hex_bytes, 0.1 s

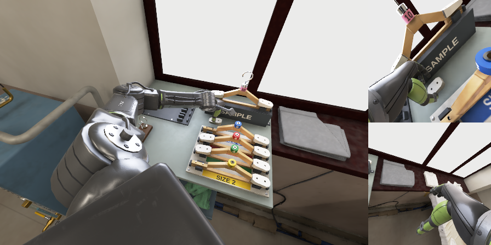R 517 241 153, 0 100 0, 81 0 59, 96, tips 15 -12 123, 21 106 124, 4 106 125, -13 107 122, -28 104 102. L 169 605 585, 5 100 7, -55 9 -83, 31, tips 15 -15 124, 15 -79 125, 6 -44 74, -10 -40 66, -22 -39 59. Base. Head 54 48. Camera 640, 0 74 67, 100 0 0

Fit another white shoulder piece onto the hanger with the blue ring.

8008008008008008000008008008008008008008008008008008008008008008007F77F686A800800800AC3800800800800800800800800800800800800800800800800800800800800
